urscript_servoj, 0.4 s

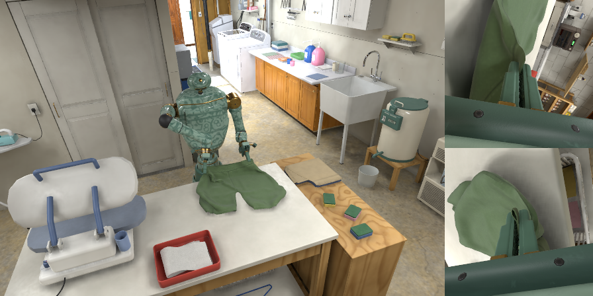R joints 112 11 -128 107 -142 85 -5, 508 -95 83, 52 -24 -82, -84 0 -54, 4. L joints -2 11 -10 131 11 -63 124, 490 217 88, 92 -4 -39, 39 1 92, 3. Torso joints 341. Base. Camera 2038 -257 1162, -84 16 -51, 23 97 -8
servoj([1.9544, 0.1847, -2.2299, 1.8660, -2.4791, 1.4881, -0.0946]) # right
rq_move(247) # right
servoj([-0.0395, 0.1873, -0.1702, 2.2792, 0.1929, -1.1007, 2.1600]) # left
rq_move(248) # left
set_torso([0.341])
set_base([0.000, 0.000, 0.0000])

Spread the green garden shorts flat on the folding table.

servoj([1.8932, 0.1560, -2.2696, 1.9331, -2.5675, 1.5210, 0.0244]) # right
rq_move(255) # right
servoj([-0.2200, 0.1678, -0.1776, 2.2506, -0.0302, -0.8260, 2.1609]) # left
rq_move(255) # left
